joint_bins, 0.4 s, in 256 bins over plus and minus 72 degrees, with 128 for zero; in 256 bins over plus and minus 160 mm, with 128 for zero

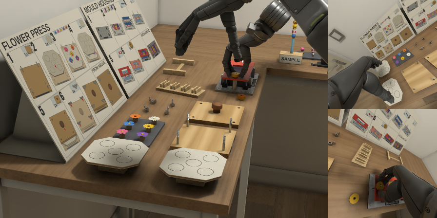R joints 114 46 -104 124 60 -90 105, 489 -190 862, 1 0 -100, 90 -43 1, 17, tips 9 30 123, 28 64 125, 6 59 124, -10 43 56, -22 42 51. L joints 120 64 -75 107 83 -92 42, 499 306 1059, 0 0 -100, -100 0 0, 96, tips 15 12 123, 21 -106 124, 4 -106 125, -13 -107 122, -28 -104 102. Torso joints 175. Base. Camera 334 1353 1340, 22 -90 -37, -97 -25 3

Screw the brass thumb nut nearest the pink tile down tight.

128 128 128 128 128 128 127 105 132 119 128 125 133 128 129 139 129 128 128 131 128 126 132 128 128 128 128 128 128 128 255 128 128 128 128 128 128 128 128 128 128 128 128 128 128 128 128 128 128 128
